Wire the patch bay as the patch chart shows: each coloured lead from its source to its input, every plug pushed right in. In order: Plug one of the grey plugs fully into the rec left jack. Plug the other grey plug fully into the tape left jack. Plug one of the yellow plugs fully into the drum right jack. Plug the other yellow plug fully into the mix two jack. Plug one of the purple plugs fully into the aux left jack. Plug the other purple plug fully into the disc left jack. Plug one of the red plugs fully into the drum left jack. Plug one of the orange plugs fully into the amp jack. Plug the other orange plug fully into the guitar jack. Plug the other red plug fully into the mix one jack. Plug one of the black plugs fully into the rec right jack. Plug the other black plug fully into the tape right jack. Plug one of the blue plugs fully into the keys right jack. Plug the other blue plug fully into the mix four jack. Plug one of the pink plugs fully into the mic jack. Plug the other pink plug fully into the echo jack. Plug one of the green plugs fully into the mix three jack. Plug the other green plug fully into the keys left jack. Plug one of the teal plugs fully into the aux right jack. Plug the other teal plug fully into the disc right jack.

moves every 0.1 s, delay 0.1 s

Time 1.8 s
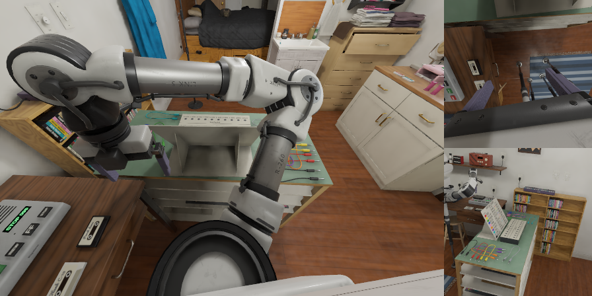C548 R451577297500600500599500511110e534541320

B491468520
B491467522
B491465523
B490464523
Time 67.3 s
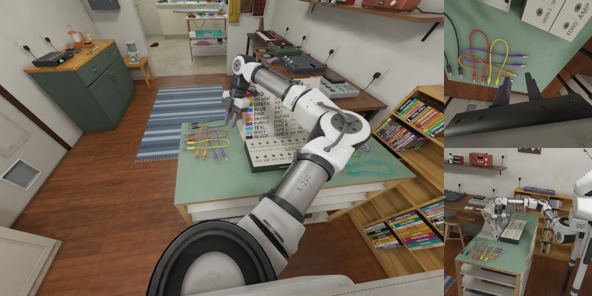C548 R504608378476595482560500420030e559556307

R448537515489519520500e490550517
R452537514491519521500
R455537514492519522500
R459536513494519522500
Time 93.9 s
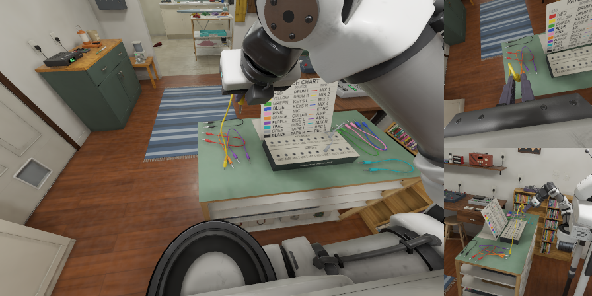C548 R510543327492575566599500513013e581552258

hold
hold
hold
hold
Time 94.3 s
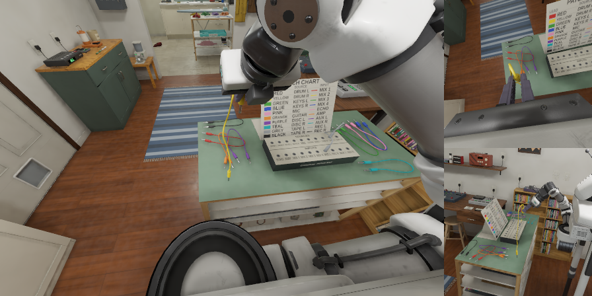C548 R510543327492575566599500513013e581552258

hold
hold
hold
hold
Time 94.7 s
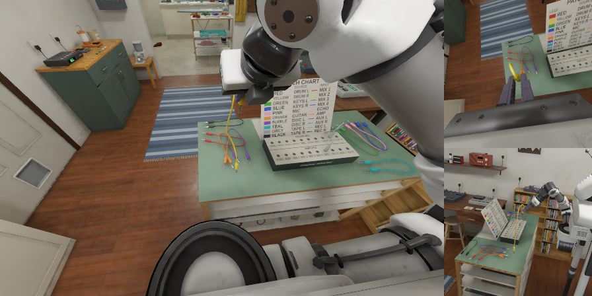C548 R510543327492575566599500513013e581552258

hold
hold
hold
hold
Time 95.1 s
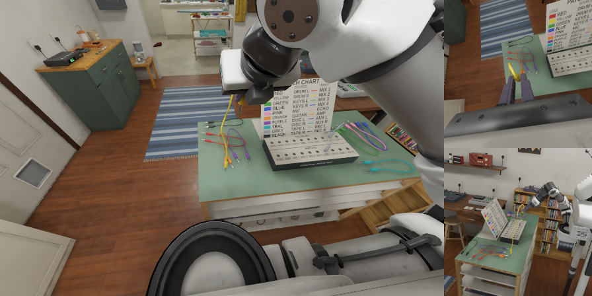C548 R510543327492575566599500513013e581552258

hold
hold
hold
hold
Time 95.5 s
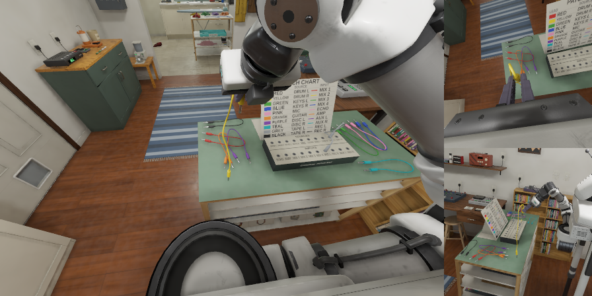C548 R510543327492575566599500513013e581552258

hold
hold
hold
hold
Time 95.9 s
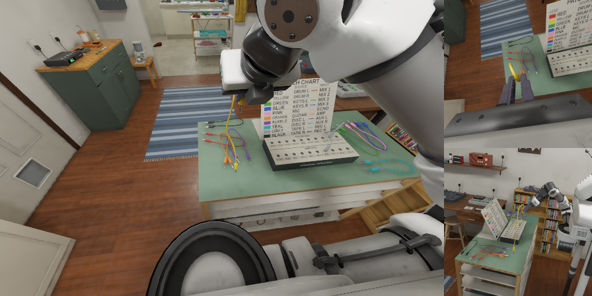C548 R510543327492575566599500513013e581552258

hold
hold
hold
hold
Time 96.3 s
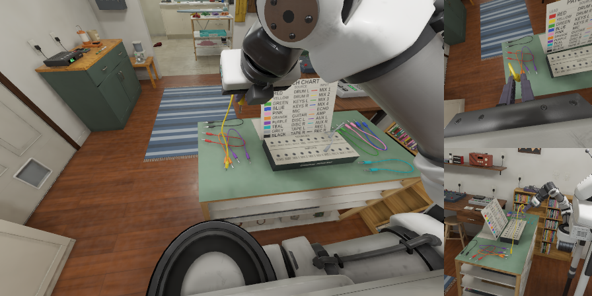C548 R510543327492575566599500513013e581552258

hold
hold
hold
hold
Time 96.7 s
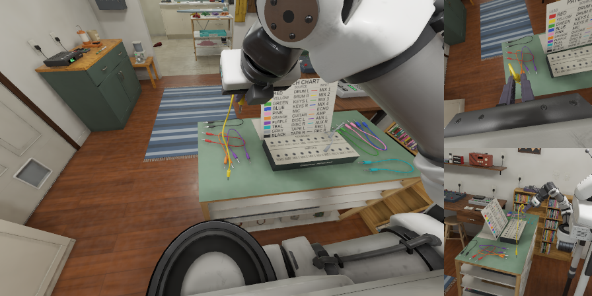C548 R510543327492575566599500513013e581552258

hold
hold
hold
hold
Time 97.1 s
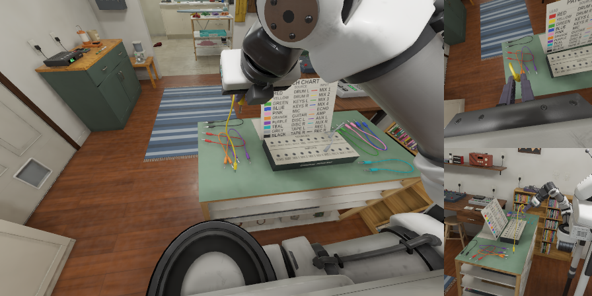C548 R510543327492575566599500513013e581552258

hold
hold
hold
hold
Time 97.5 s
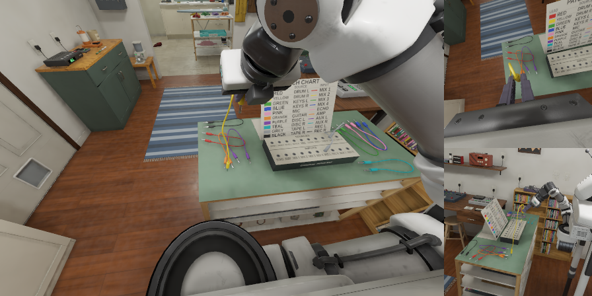C548 R510543327492575566599500513013e581552258

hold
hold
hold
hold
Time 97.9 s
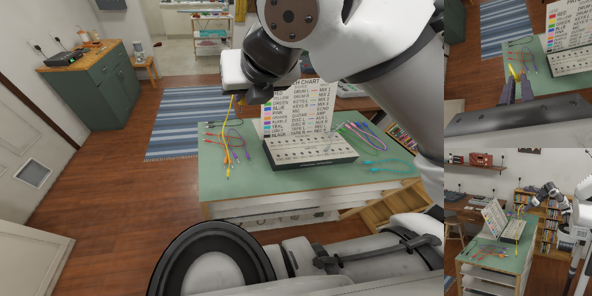C548 R510543327492575566599500513013e581552258

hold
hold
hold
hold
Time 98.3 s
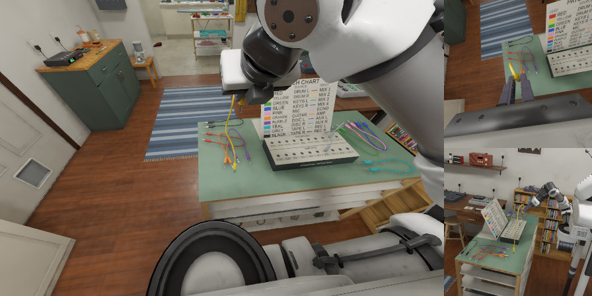C548 R510543327492575566599500513013e581552258

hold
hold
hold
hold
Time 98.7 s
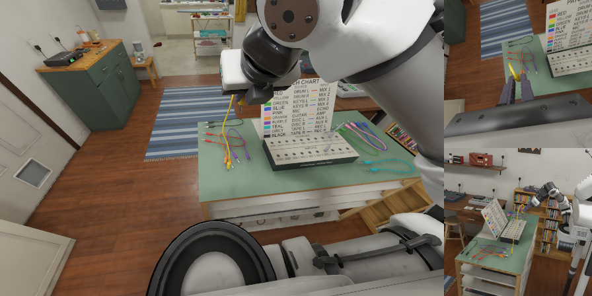C548 R510543327492575566599500513013e581552258

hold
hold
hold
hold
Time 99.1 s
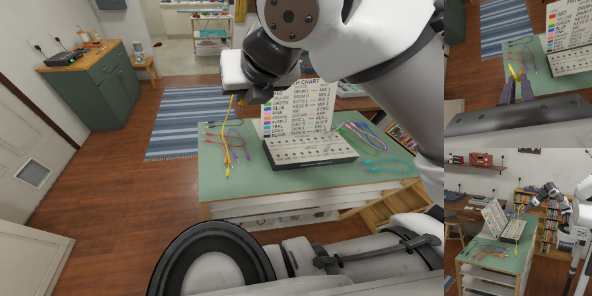C548 R510543327492575566599500513013e581552258

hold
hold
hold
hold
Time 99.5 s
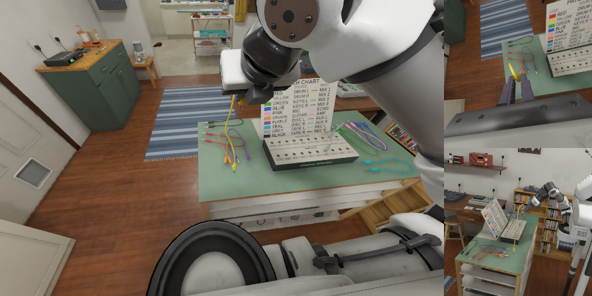C548 R510543327492575566599500513013e581552258

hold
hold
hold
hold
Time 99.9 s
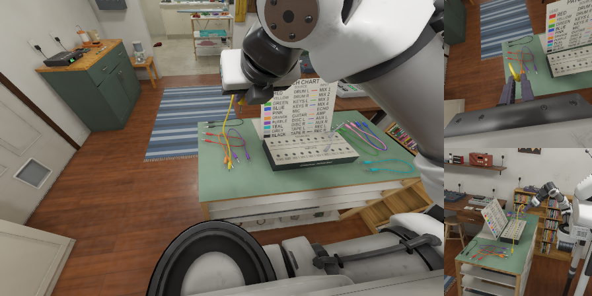C548 R510543327492575566599500513013e581552258

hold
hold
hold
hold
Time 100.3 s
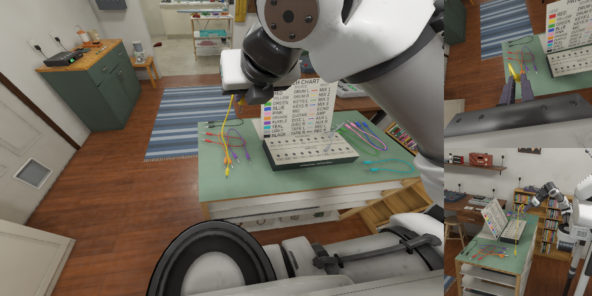C548 R510543327492575566599500513013e581552258

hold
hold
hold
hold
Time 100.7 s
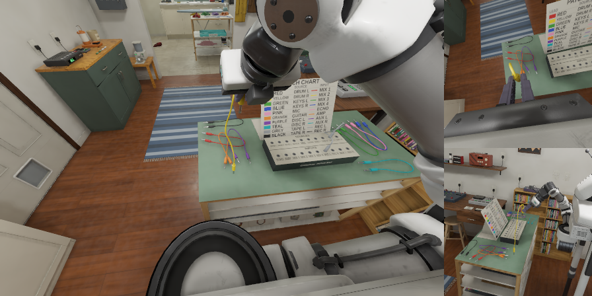C548 R510543327492575566599500513013e581552258

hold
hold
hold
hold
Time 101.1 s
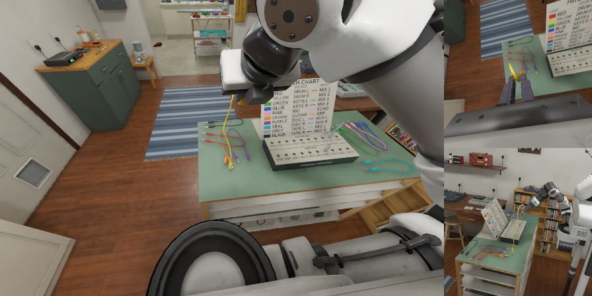C548 R510543327492575566599500513013e581552258

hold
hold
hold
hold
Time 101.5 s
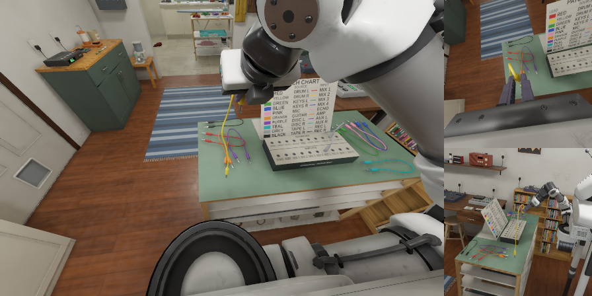C548 R510543327492575566599500513013e581552258

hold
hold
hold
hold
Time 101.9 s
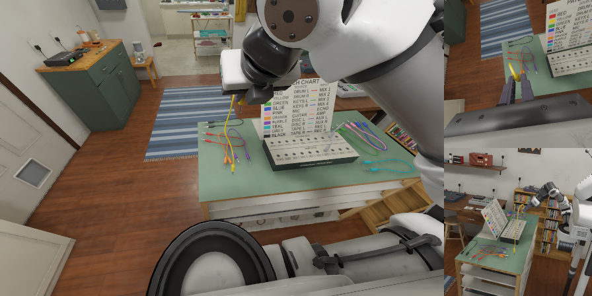C548 R510543327492575566599500513013e581552258

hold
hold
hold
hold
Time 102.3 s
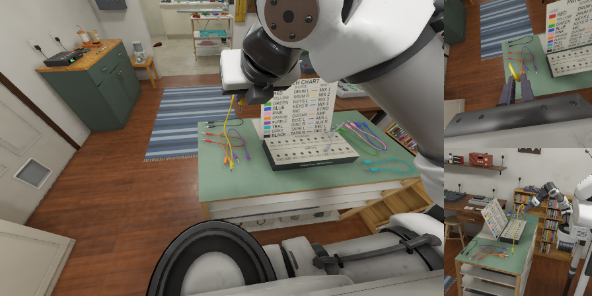C548 R510543327492575566599500513013e581552258

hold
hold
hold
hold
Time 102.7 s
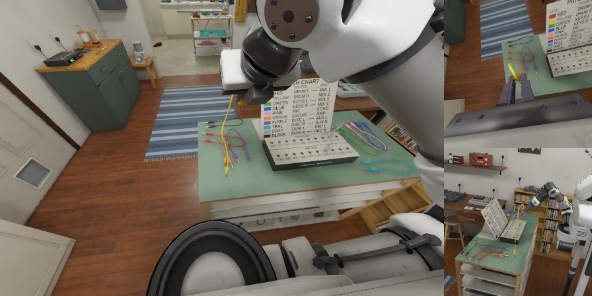C548 R510543327492575566599500513013e581552258

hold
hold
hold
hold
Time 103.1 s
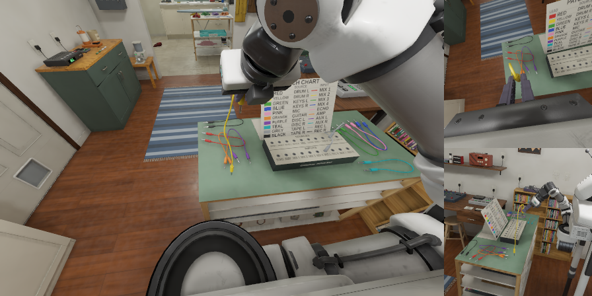C548 R510543327492575566599500513013e581552258

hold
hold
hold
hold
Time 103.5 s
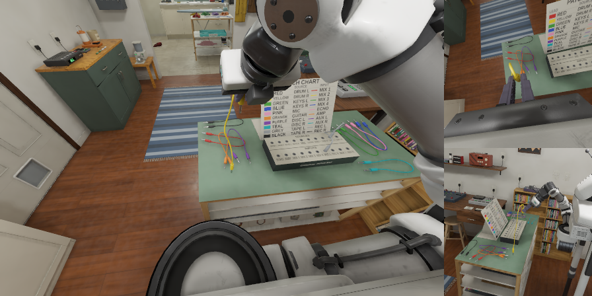C548 R510543327492575566599500513013e581552258

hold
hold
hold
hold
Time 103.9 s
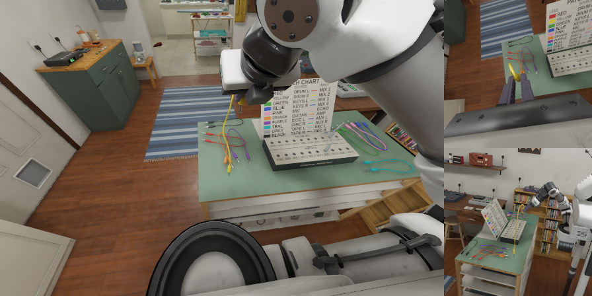C548 R510543327492575566599500513013e581552258

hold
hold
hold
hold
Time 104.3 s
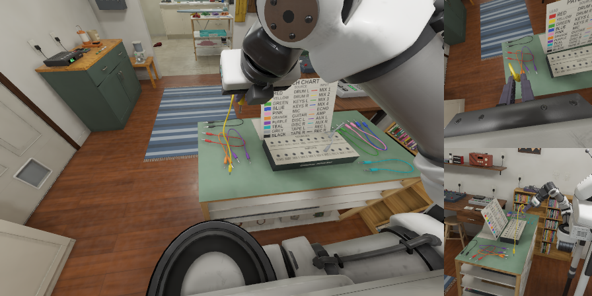C548 R510543327492575566599500513013e581552258

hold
R507504498500496500500
R515509497499492500500
R524514498498487500500e510539490
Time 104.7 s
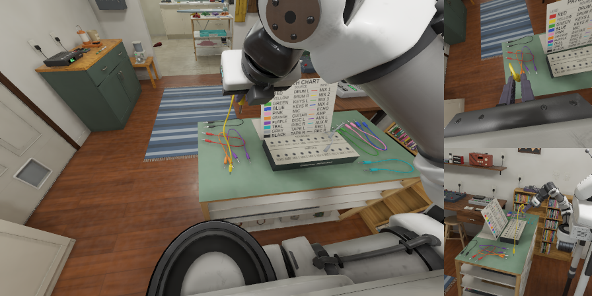C548 R511544327491575566599500515013e582554258

R527517500498484500500e508537481
R518520504498484500500e505532488
R506525509498487499500
R500537513498491499500
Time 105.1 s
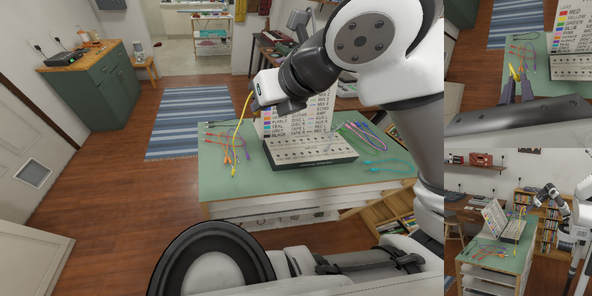C548 R520551327477576560594501535013e585569253

R502547515499495499500
R511552517499499499500e499544495
R519553519e496544490
R524552521499503500500e494543488
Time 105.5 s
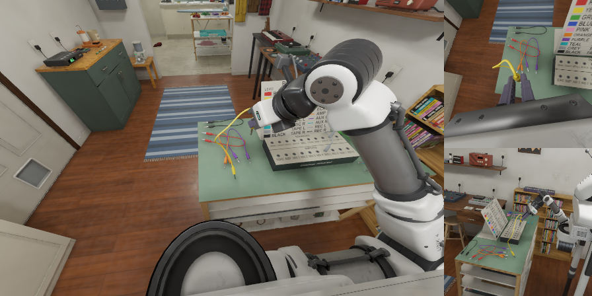C548 R522569333473578557590500543013e585586255

R527551523499505500500e492540489
R530548526499508499500e492534491
R533544529499509499500e493528493
R537538532499511499500e494520498
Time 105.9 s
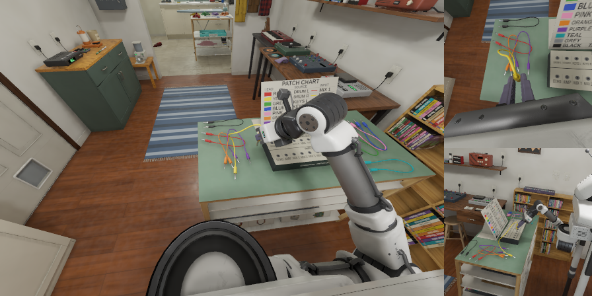C548 R535594344478579557593500536013e581606250

R541531535499512499500e496512503
R544522538499512499500e499503509
R547514540500511500500e498502518
R548509541500509499500e498500523
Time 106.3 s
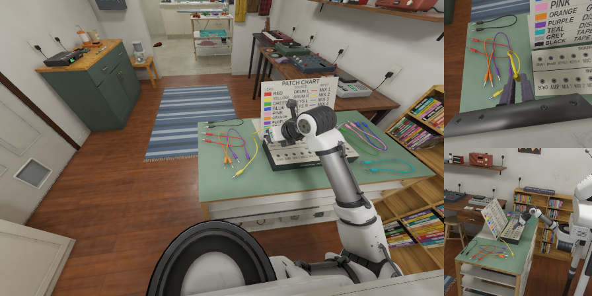C548 R549605357486580558597500523013e580609252

R546508540500507499500e499495523
R539512533
R530517525501503500500
R518521515
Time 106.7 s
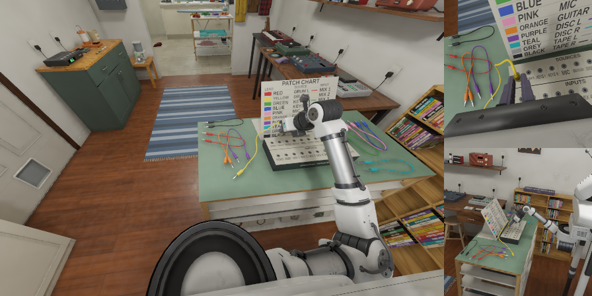C548 R569612374492581558599500514013e579609262

R508522507
R502518502
R501512500
hold
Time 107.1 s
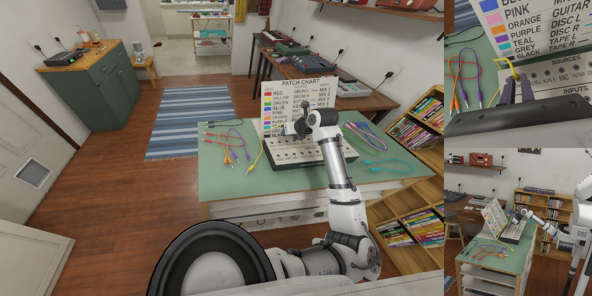C548 R572620376492580559599500513013e577613262

R500501500
R500500500
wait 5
R501499500
hold
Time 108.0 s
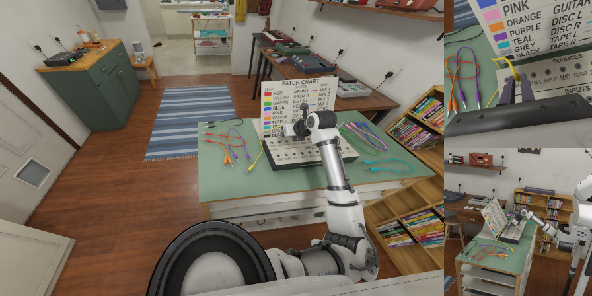C548 R572621376493580559599500512013e577614261

hold
hold
R500501501501500500500
R499502502503500500500
R499504503504500501500
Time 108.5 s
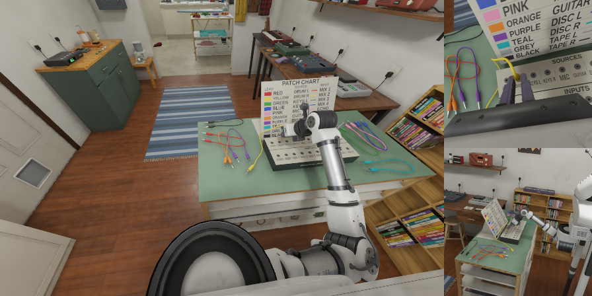C548 R573621377493580560599500512013e577615261

R500504503
R500504502501500500500
R500504502e501498500
R500504503
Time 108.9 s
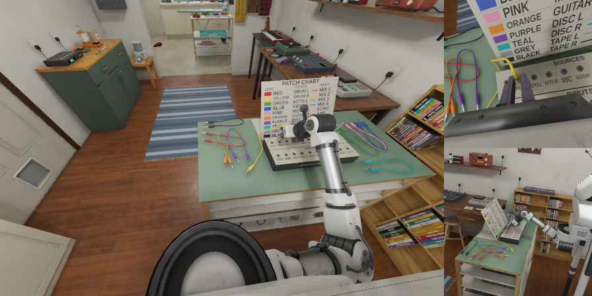C548 R572623378492578562599500512013e576617260

R500503503
R500503502
R500504500
R500505499
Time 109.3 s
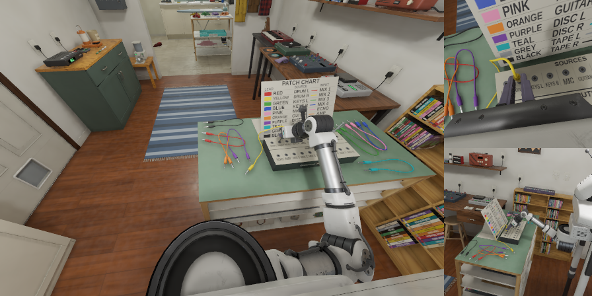C548 R572624379492578562599500512013e576617261

R500507499
R500508500
R500506500
R500506500
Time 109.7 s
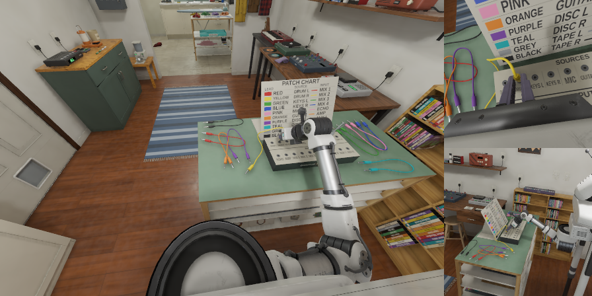C548 R572626378492578562599500512013e575618260

R500508501
R500509501
R500509501
R501508501
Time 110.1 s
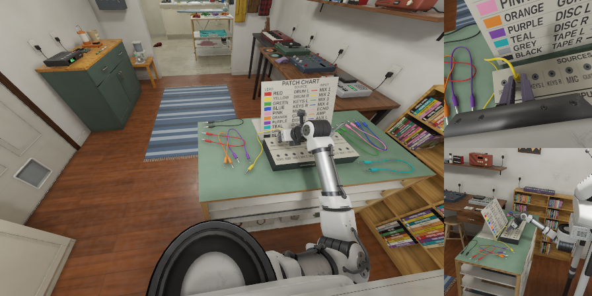C548 R572628378492578563599500512013e575619260

R501510501
R501513501
R500515501
R500515501
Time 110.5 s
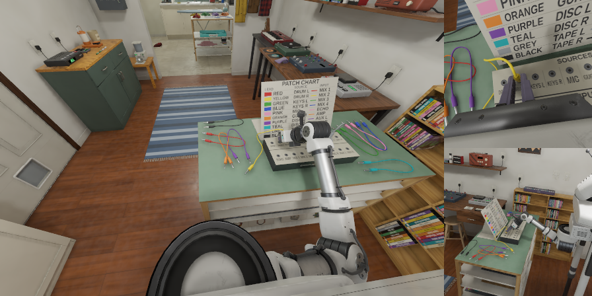C548 R573629379492577564599500512013e574621259

R501514501
R501509500
hold
hold
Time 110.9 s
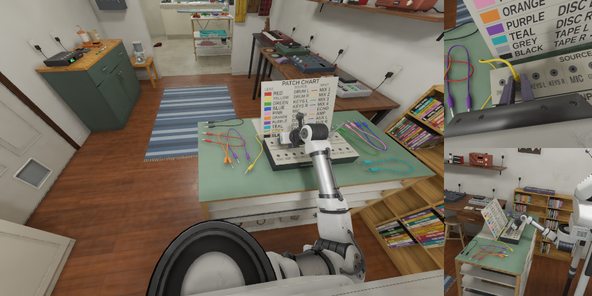C548 R572632379492577563599500513013e574622259

R500503500499500500500
R500500500500500500510
R500500500500500500508
hold
hold
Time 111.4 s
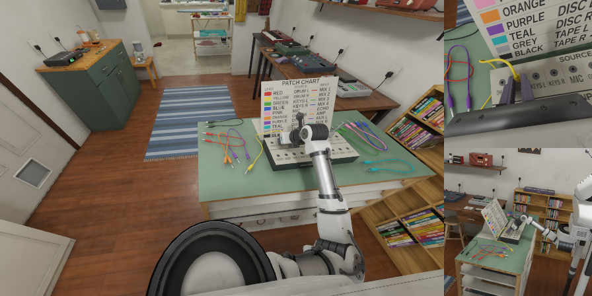C548 R572632378492577563599500513021e573622259

R500499500
R500495497
R501489493
R502479485e506490491
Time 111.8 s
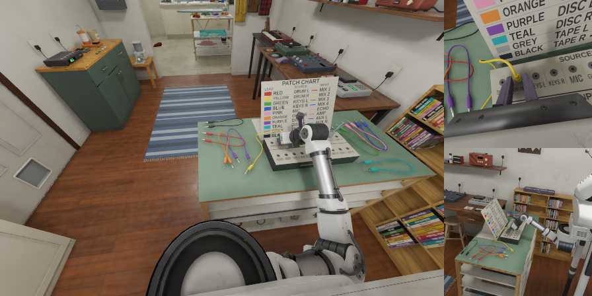C548 R572630378492577563599500513021e574621258

R503468478500500500509e509485487
R505458471499500500500e511480485
R505452467497501500500e513474487
R502449466492503499500e516463493
